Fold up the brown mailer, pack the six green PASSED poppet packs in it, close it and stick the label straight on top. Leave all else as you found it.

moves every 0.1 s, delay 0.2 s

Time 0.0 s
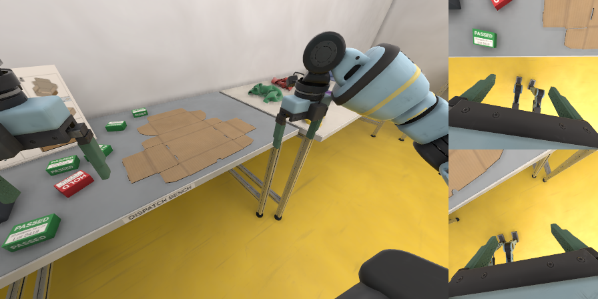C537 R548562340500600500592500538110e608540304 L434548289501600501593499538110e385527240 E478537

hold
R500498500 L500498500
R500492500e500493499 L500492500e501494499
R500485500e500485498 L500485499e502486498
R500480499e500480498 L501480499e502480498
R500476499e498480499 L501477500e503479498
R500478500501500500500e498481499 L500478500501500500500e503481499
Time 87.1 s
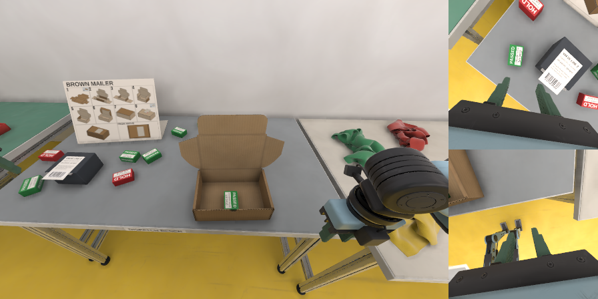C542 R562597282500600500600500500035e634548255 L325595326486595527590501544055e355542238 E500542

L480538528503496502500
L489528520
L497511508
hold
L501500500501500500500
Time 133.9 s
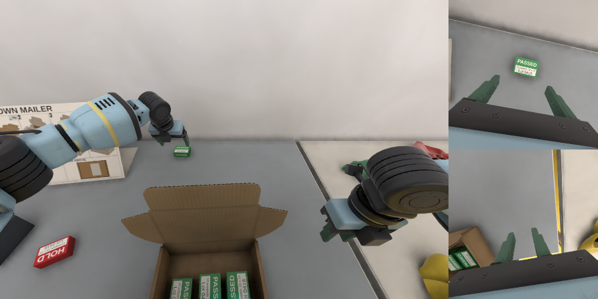C542 R562597282500600500600500500035e634548255 L448606378501594534600500497095e408551293 E500542

hold
hold
L500516507500501500500
L500532514e524513504
L500536511e522514502
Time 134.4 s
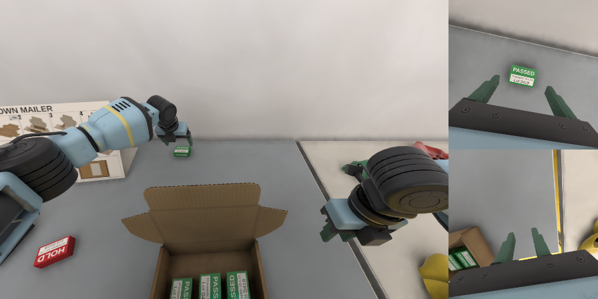C542 R562597282500600500600500500035e634548255 L449611382501594534600500496095e414553294 E500542

L499529504
L500517500
L500505500
hold
hold
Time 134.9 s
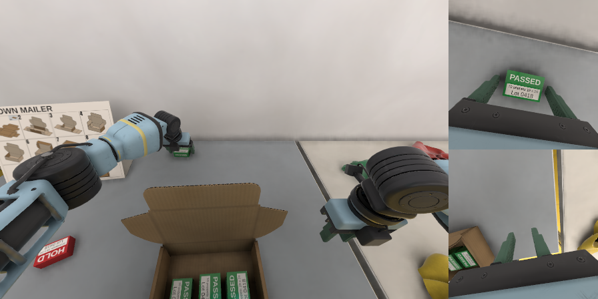C542 R562597282500600500600500500035e634548255 L449624384501594534600500496095e421559295 E500542

L500500500500500500463
hold
hold
hold
hold
hold
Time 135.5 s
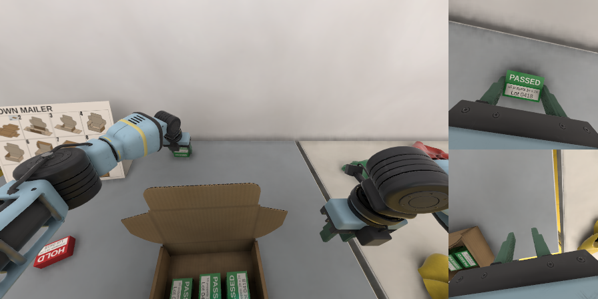C542 R562597282500600500600500500035e634548255 L449624384501594534600500496070e421559295 E500542

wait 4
L500493500
L500480500
L500470501
L499468500
L500475500
L500488500
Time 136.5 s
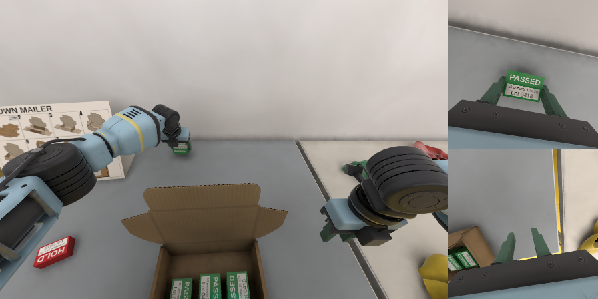C542 R562597282500600500600500500035e634548255 L449615384501594534600500496070e418554295 E500542

hold
hold
L497489487501500500500
L493479473e457487488
L490474466501499500500e454484485
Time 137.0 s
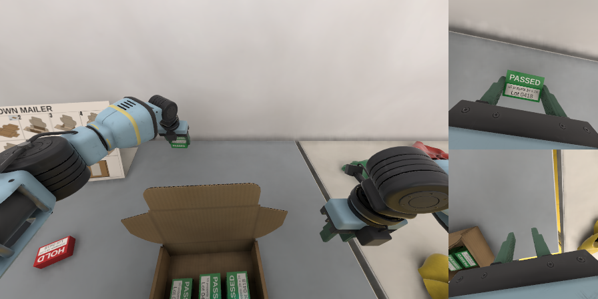C542 R562597282500600500600500500035e634548255 L449610384501594534600500496070e414552294 E500542

L490471461501499500500e456484482
L490467456501499500500e456484478
L489464455501499499500e460483477
L488465454501499500500
L488465454501499500500
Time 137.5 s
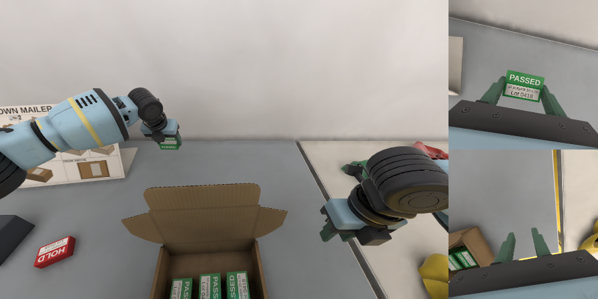C542 R562597282500600500600500500035e634548255 L443594363501593538600500498070e390543284 E500542

L488464454501499500500
L488464455501499500500
L489465455501499500500e477484475
L489465454501499500500e478484474
L490468459502499500500e481486476
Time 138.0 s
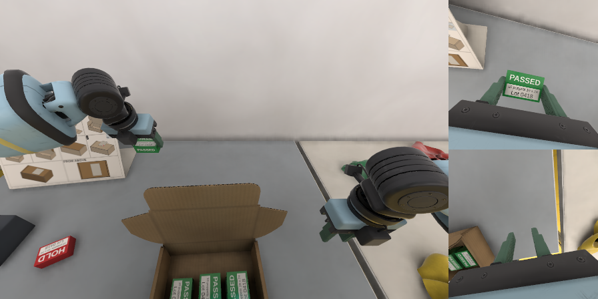C542 R562597282500600500600500500035e634548255 L437575339500591541600500500070e374536270 E500542

L493481475e490493486
hold
hold
hold
B499500500
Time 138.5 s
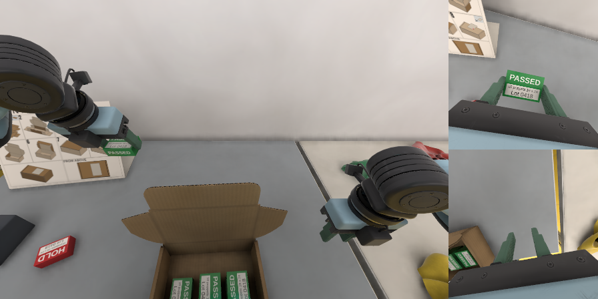C542 R562597282500600500600500500035e634548255 L433564325500591542600500501070e369532263 E500542

B493500501
B482500502
B470500503
B459500503
B449501504
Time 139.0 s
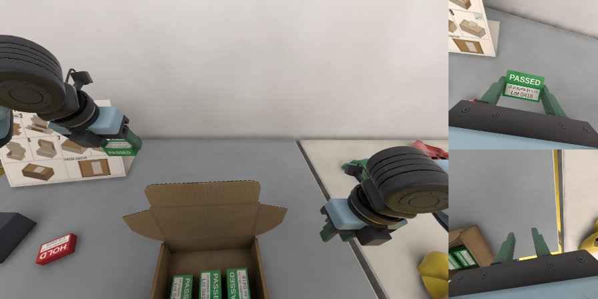C542 R562597281500600499600500500035e634547252 L433564325499591542600500501070e369532260 E500542

B443501505
B438500506
B436500506
B437500506
B439500505
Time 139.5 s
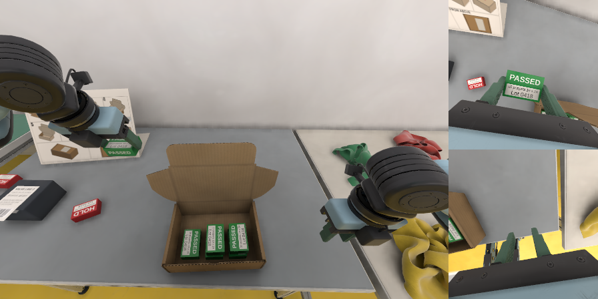C542 R562597282500600500600500500035e634548252 L433564325500591542600500501070e369532259 E500542

B444501505
B450501505
L500500501 B459500504
B470500502
B481500501
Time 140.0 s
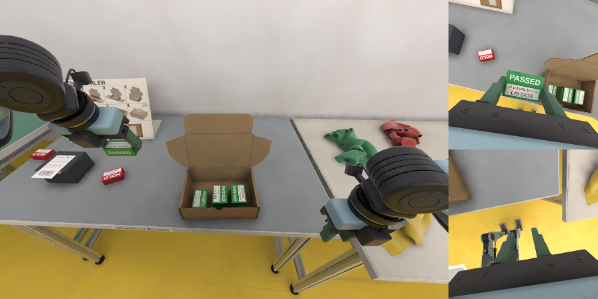C542 R562597282500600500600500500035e634548256 L433564325500590543600500501070e369532264 E500542

hold
hold
hold
hold
hold
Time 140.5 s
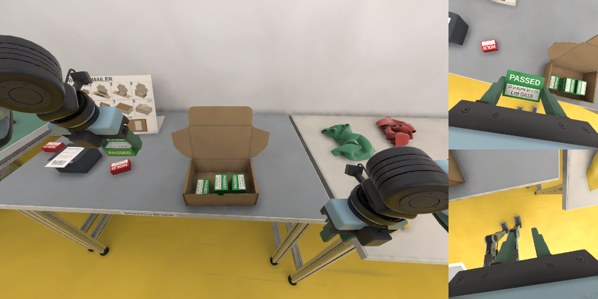C542 R562597282500600500600500500035e634548255 L433564325500591542600500501070e369532263 E500542

hold
hold
hold
L515511503499514501500
L531523506499529501500
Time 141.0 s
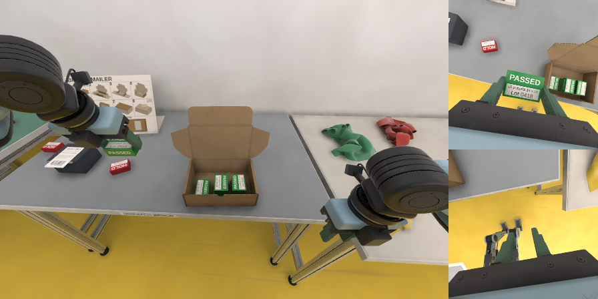C542 R562597282500600500600500500035e634548255 L433564325500591542600500501070e369532263 E500542

L537528508499534501500
L536526507499534501500
L535526506499534501500e514509516
L535527506499534501500
L535527506499534501500
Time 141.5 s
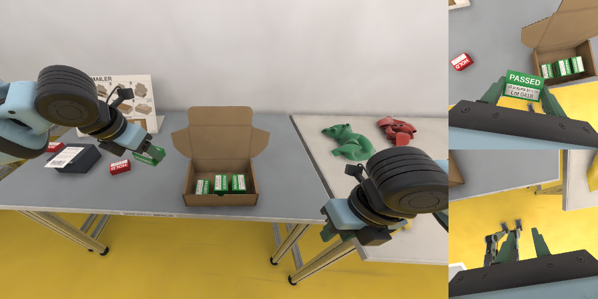C542 R562597282500600500600500500035e634548255 L450576328519592535586502449070e375538271 E500542

L535527505498534501500
L534526505499534501500
L533526505499534501500
L532526505499534502500
L530524505499531502500e534510520
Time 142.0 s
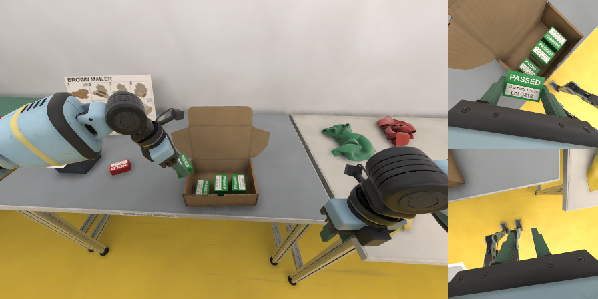C542 R562597282500600500600500500035e634548255 L469592331533593514537501407070e388547283 E500542

L519515503500519501500e522505512
Le506501503
hold
L499499499500500499500
hold
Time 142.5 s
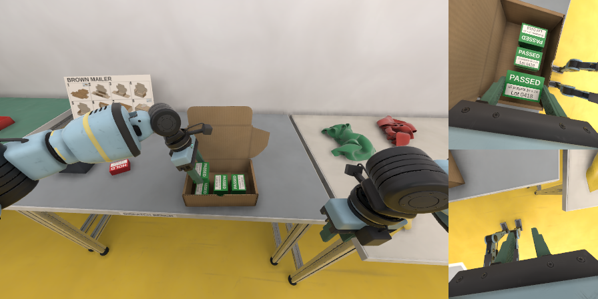C542 R562597282500600500600500501035e634548255 L479600333534594501501500400070e397550288 E500542

hold
hold
L499499500
hold
L499499501
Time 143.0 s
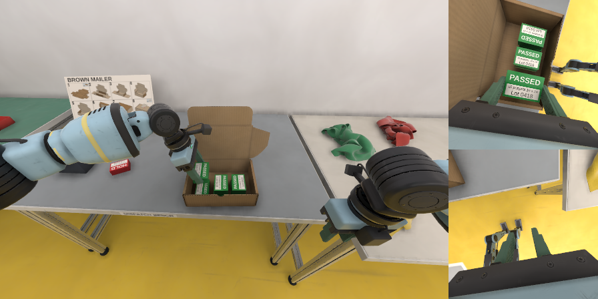C542 R562597282500600500600500500035e634548255 L479600333535594500501500400070e397550288 E500542

hold
hold
hold
L500519498
L501537497
L501539497
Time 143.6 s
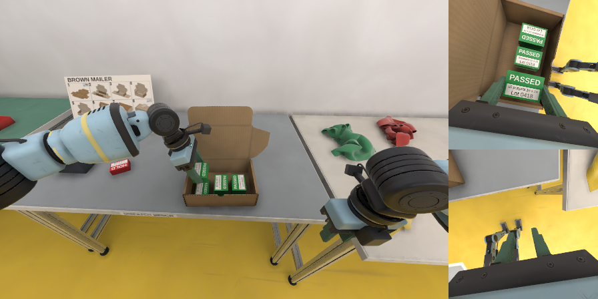C542 R562597282500600500600500500035e634548255 L479601333535594501501500400070e397552288 E500542

L501528499
L501516500
hold
L500500500
hold
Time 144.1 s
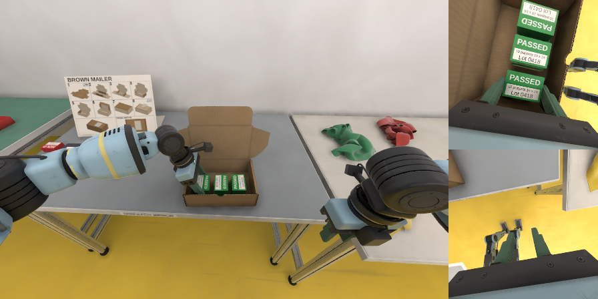C542 R562597282500600500600500500035e634548255 L479616332535594501501500400070e398559287 E500542

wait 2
R494493523502488504510 L500495500500500500514e500494501
R488485546505476507500 L500489500500500500505
R486482554506472508500 L500479502
R486482554506471509500 L500469503
R486482553506471509500 L501458506506499501500
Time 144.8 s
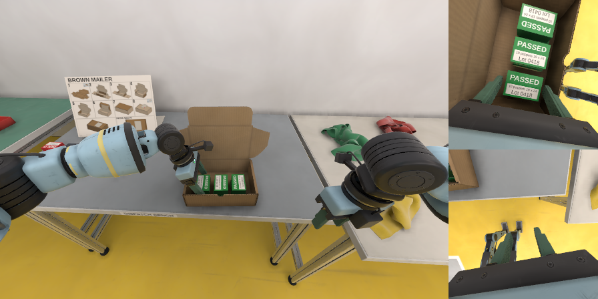C542 R559593295492600503597507523045e631547260 L479613332534594501501500400075e398556288 E500542

R486483552506471508500 L502452510513497502500e496472501
R485482553507471508500 L502448514518496502500e494469499
R485482553507472509500 L503445516522496503500e497470499
R486482552506472509500 L503444517523495503500e500470499
R487482551506472508500 L504444518523495502500e502472499
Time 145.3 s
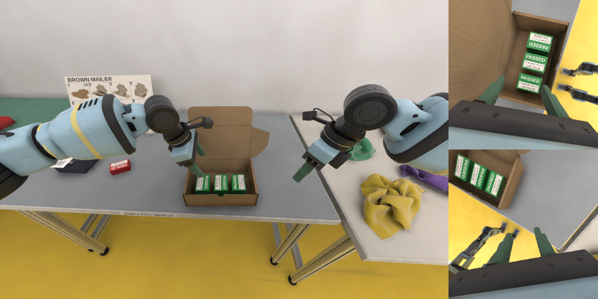C542 R551583324473596505568515572045e620547273 L480588338531592522505522403075e396541288 E500542

R487483549506473508500 L503448518521496502500e504474499
R487484546506475508500 L503452517520496502500
R490486539505478506500 L503462514517496502500
R492489531504483504500 L503474511513497502500
R493491526504486504500 L503481511511498502500
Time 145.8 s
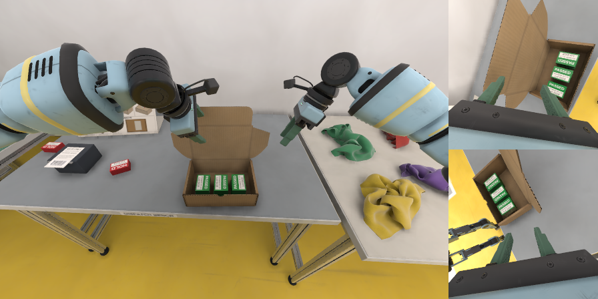C542 R544574350458591496522514597045e600545288 L482559347524576560511559420075e398529287 E500542

R494491525503487504500 L503483511510498502500
R495493518502490503500 L504488512500497506500
L504495513484497511500
L506503512475498514500
L507513509473498513500
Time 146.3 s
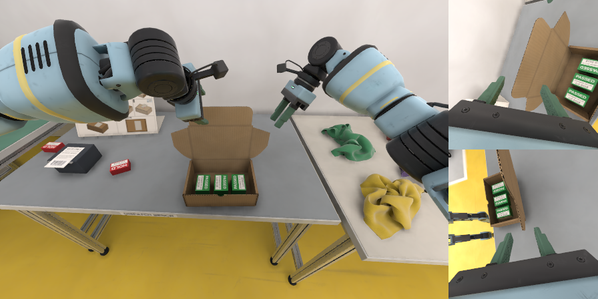C542 R541569362453588490497510599045e584539295 L484550354514572567510567426075e408523290 E500542

L506523507477499510500
L503530505486500505500
L501528503494499501500e508510503
L501515501
hold
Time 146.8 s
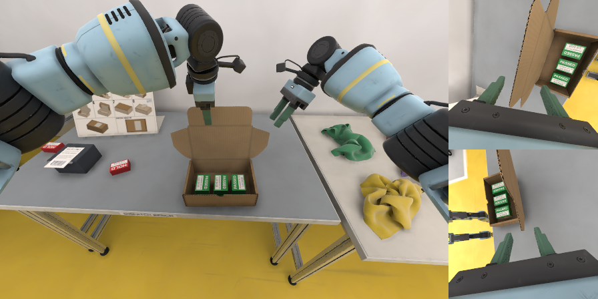C542 R541570362453588490497510599045e584539295 L486561357499594534502534406075e425524295 E500542

L500500500
hold
hold
L500500500
R500500501
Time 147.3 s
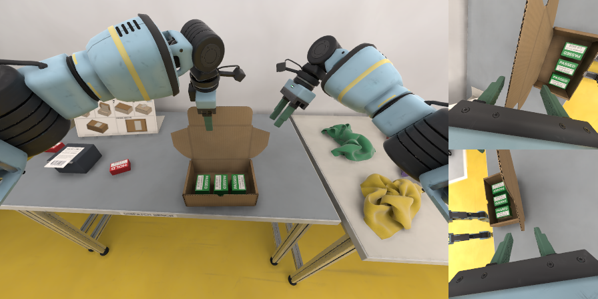C542 R541569362453588490498510599045e584539295 L487563358499594534503534406075e425524295 E500542

L501500500
hold
hold
L500500500500500500460
L500500500500500500460
L500500500500500500460
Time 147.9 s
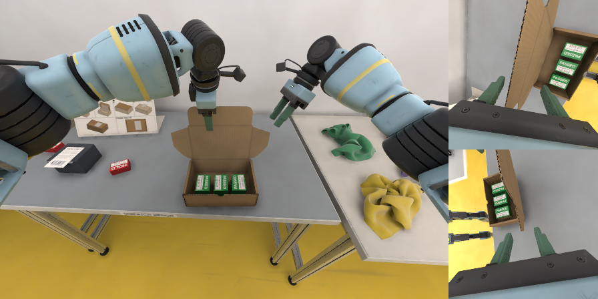C542 R541569362453588490498510599045e583539295 L487563358499594534503534406075e425524295 E500542

L500500500500500500460
L500501500500500500460
L500501500500500500472
hold
hold
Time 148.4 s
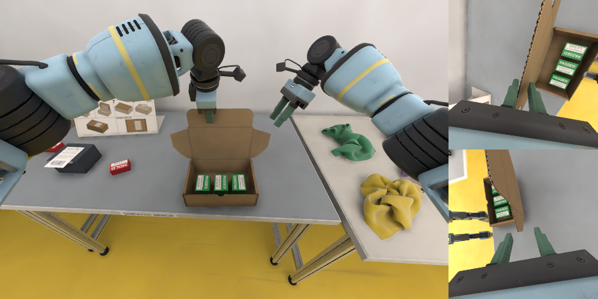C542 R541569362453588490498510599045e583539295 L487563358499594534503534406009e425524295 E500542

L500498501501500500500
hold
hold
L500500498514499500500
L500502495527499501500
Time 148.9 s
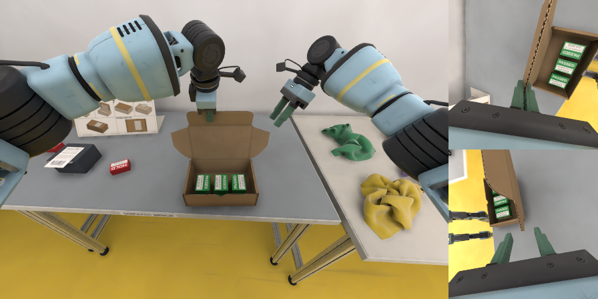C542 R541569362453588490498510599045e583539295 L487563357499594533502533406002e426524295 E500542

L499505491533500501500
L499507490536500501500e477497494
L500509491537501502500e489502498
L501510494536501502500e499511503
Re502499499 L501511496536501501500e506519505
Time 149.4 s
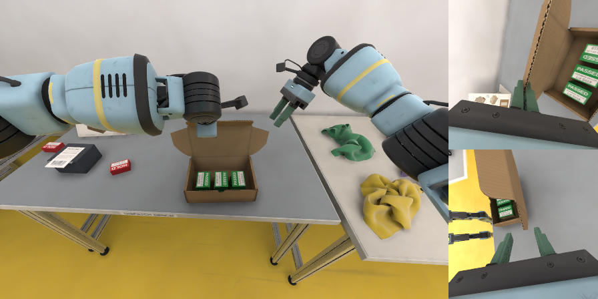C542 R541569363453588490497510599045e583539295 L487566354497558581502581442003e413525293 E500542

L501512497535501501500e512524507
L500513498535500502500e518528508
L500513498536500502500e524533508
L500513500535500501500e521541506
L501511502529500501500e514544502
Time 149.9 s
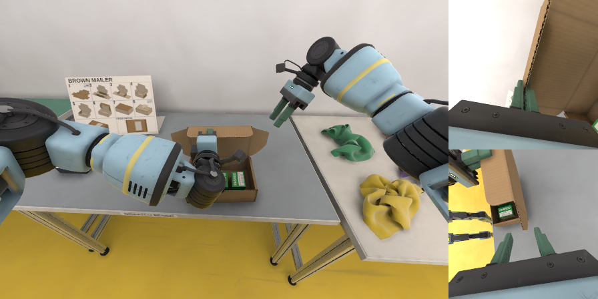C542 R541570362453588490498510599045e583539295 L487571351497489599500599511002e421539296 E500542

L500508501515500501500e506529499
Le501510499
L500503500499499501500
L500503501
hold
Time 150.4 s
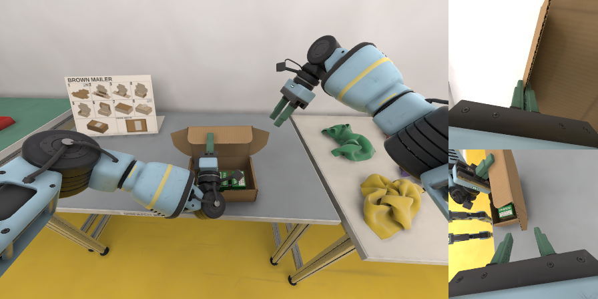C542 R541569362453588490498510599045e584538295 L487574351498462592500592538002e425551297 E500542

L500502500496499500540
L500498495485499500540e484498498
L500491490475499500536e473492496
L499485487468500500500e475479496
L499482485465500499500e480472496
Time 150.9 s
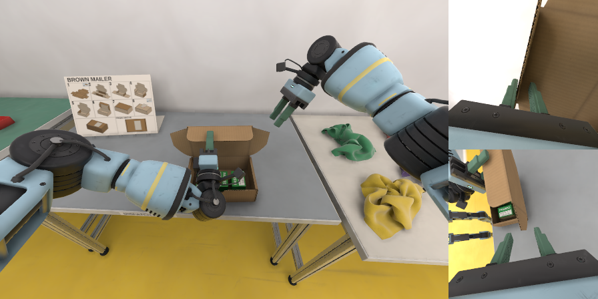C542 R541569362453588490498510599045e583538295 L487572349497481598500598519038e419549296 E500542

L497484486464500499500e481473495
L492484488465500499500e481474493
L484487492469503497500
L476488498474506493500
L465495505479509489500
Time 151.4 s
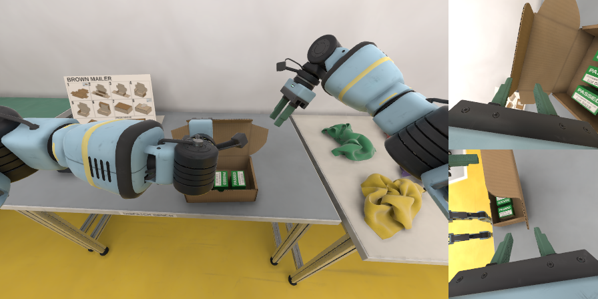C542 R541569362453588490497510599045e583538295 L483563342500544590502590456045e406535292 E500542

L457500511483511485500
L455505515485511484500
L457506518486511485500
L463507519481509488500
L469508518474507491500
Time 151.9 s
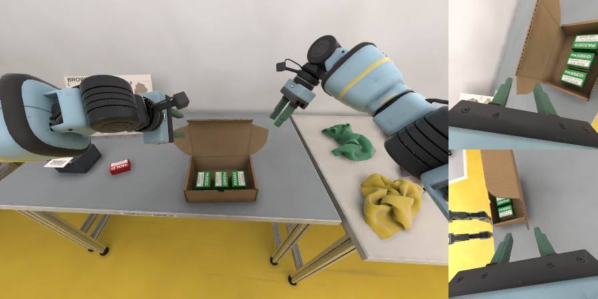C542 R541569362453588490498510599045e584538295 L462563348530567568510569428045e378539275 E500542

L480508516471505494500
L489508513471504496500
L493507511472504497500
L494506509477504498500
L496504507481503499500
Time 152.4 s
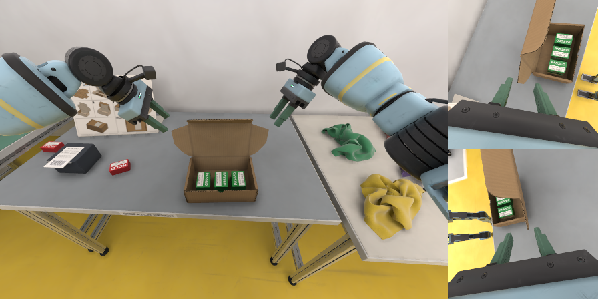C542 R541569362453588490498510599045e584538295 L451567356544587523507522403045e386538281 E500542

L496503507482502499500
L497503508483502499500
L498502505489501499500
hold
hold
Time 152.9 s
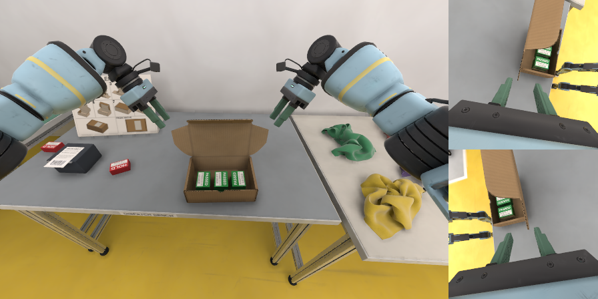C542 R541569362453588490498510599045e583538294 L449568359548588493502491400045e403537291 E500542

hold
R492514507 L507515507499499501500
R484528513499499500500 L514529512
R481533508 L516533508499500500500
R484528501 L513528502
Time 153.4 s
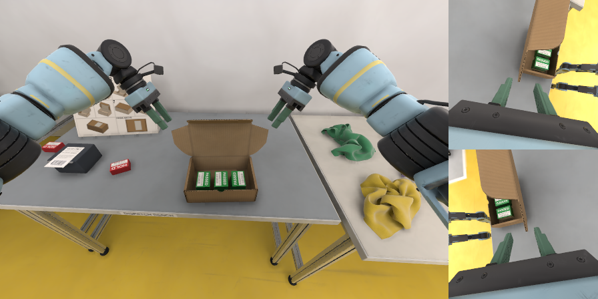C542 R537575365453588489497511599045e577540296 L452574362547588492503489401045e408539293 E500542

R492516498 L508516499
L503504499
R500500500
L500500500
R500500500500500500460 L500500500500500500460
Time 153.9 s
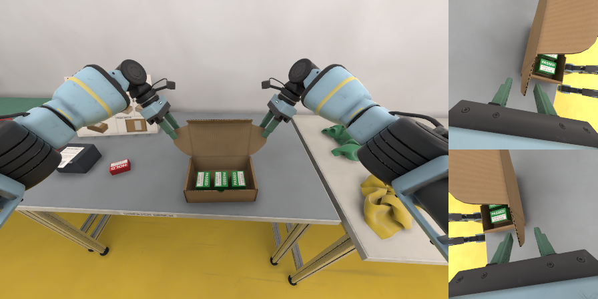C542 R533583365453588489497511599045e575544297 L456582363547588492503489401045e409543293 E500542

R500500500500500500460 L500500500500500500460
R500500500500500500460 L500500500500500500460
R500500500500500500469 L500500500500500500472
hold
hold
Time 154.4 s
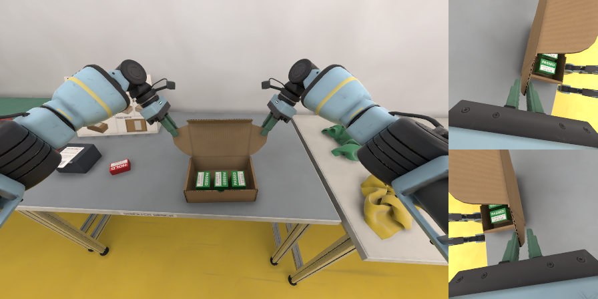C542 R533583365453588489497511599004e576544297 L456582363547588492503489401003e409543293 E500542

hold
hold
R500500498501508499500 L501500497501492501500e484498495
R499500494502516498500 L501500494501484502500
R499500492502518498500 L502499492502482502500
R498500491502521499500e535506488 L503500491501479502500
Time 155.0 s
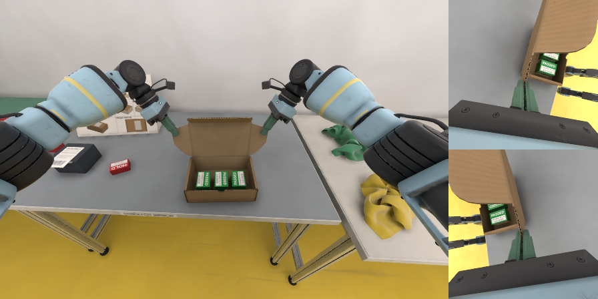C542 R533583364454589495508510599002e584547295 L456582361546589498515490402002e403543291 E500542

R496500490502527499500e535502486 L504500490501473502500
R495500488502532498500 L506500488502469502500
R493500487503533498500 L508500488503467502500
R492501487503534499500 L509501488503466502500e488489492
R490502488503534499500e507504496 L510501489503466501500
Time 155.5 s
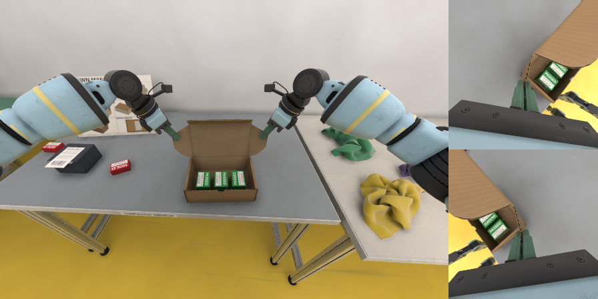C542 R531583358462590522558504582002e601548288 L458582355537590525563496422002e388542283 E500542

R490502489503534499500e497507501 L510502490502466501500e505499503
R489502490504534500500 L511502492503466501500e513505509
R488503490505534501500 L511503492504465500500e517501511
R489504490506532502500 L511504492506467499500
R490504491507529502500 L509504492507471499500
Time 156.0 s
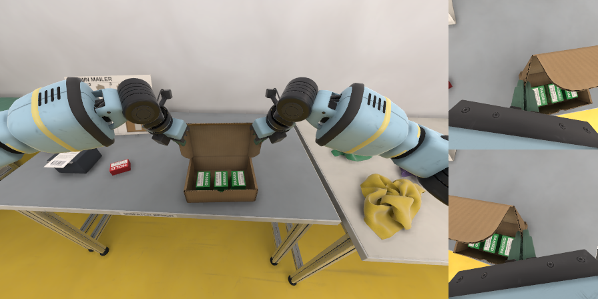C542 R526583351486587548596499529002e600549288 L464582349511587549597500477002e391540285 E500542

R492506490509523502500 L507506491509477498500
R494508487512515503500 L505508489512484498500
R497510485515509503500 L502510486515490499500
R500513484518504502500 L500513485518495500500e499512500
R501516484521501501500e508518493 L499516485521498501500e499515499
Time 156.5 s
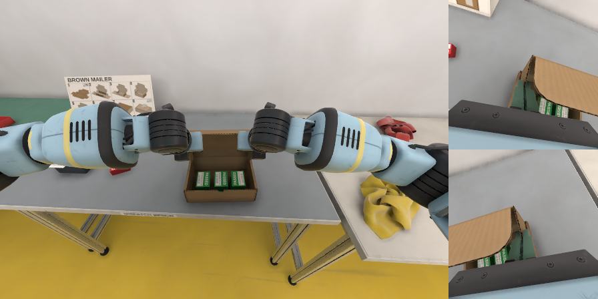C542 R522586345503573568600503493002e595555290 L469586343493573568599497514002e397544288 E500542

R501518484521500501500e506519493 L498518485521499501500e501520500
R501519486521500501500e503522493 L498519487520500501500e504523500
R502521487521500501500e501525492 L498520488521500502500e507525500
R502521489521499500500e500525492 L498520490521500502500e510525501
R502521491520499499500e498524492 L498520492520500502500e511526501
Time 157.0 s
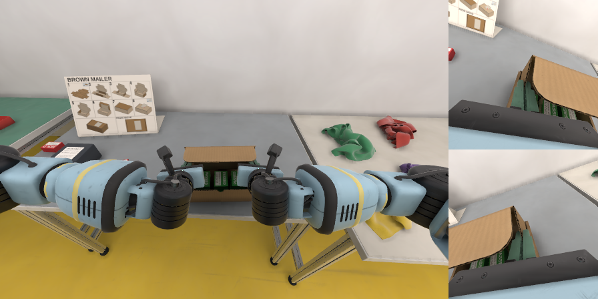C542 R522595337502537593600507495003e597566286 L469594334492537592599493511002e398554288 E500542

R501518494515499500500e498519494 L498516495515500502500e509520500
R501510497506499500500 L499508498506500501500
hold
L499501501
hold
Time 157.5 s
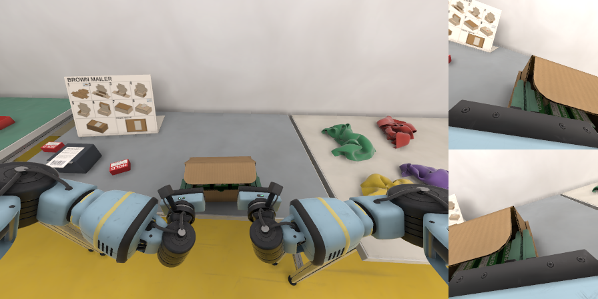C542 R523601334501515599600507498002e596573284 L469600332493515599599493508002e402562288 E500542

R501503498499500501515 L499501499499499500515
R501501494499500501514 L499500497499499500514
R503497489492499501500 L500498490494500500500
R508494481478498501500e518484497 L498496481483501499500
R516492484470496502500 L491494480475503497500
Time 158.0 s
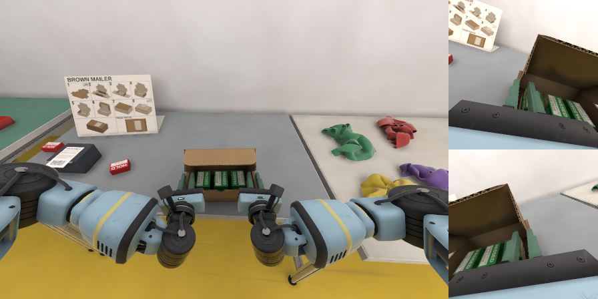C542 R523601331500520598600508498016e598573283 L468600329493519598599493509016e401562288 E500542

R526490498470493503500e545474479 L481491489474505495500e457471481
R531490514471492505500e547481471 L475488498475506494500e450468471
R526492528472493507500e531491477 L478485504475506493500e454477467
R519494537473495507500e510499491 L482482506475506493500e465488470
R512498540474495506500e495498506 L489480506474505493500e479493480
